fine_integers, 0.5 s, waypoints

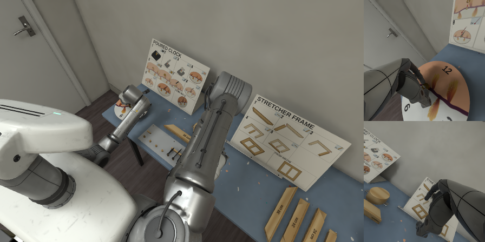R 457 -232 192, 52 -9 -85, 84 -11 53, 41, tips 12 11 130, 16 90 132, 6 47 80, -11 44 72. L 598 354 49, -1 0 -100, -35 -94 0, 7, tips 17 -35 121, 18 -68 123, 7 -47 71, -11 -45 63. Base. Camera 65 -276 1004, 50 27 -82, 47 -88 -1
45666,-23167,19168,20167,17537,4800,4136,1244,1101,13033,1644,9048,13177,633,4665,8046,-1096,4364,7172,59774,35389,4927,-30892,5656,163,671,1714,-3469,12135,1823,-6794,12279,704,-4727,7063,-1094,-4486,6289,0,0,0

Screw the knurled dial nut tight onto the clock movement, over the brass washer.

45702,-23037,19198,20157,17532,4782,4124,1202,1100,13029,1688,9042,13137,631,4657,8046,-1096,4364,7180,59827,35613,4690,-23603,20759,-9,0,1713,-4264,11931,1922,-5890,11979,704,-4899,6836,-1096,-4691,6011,-2,-16,0
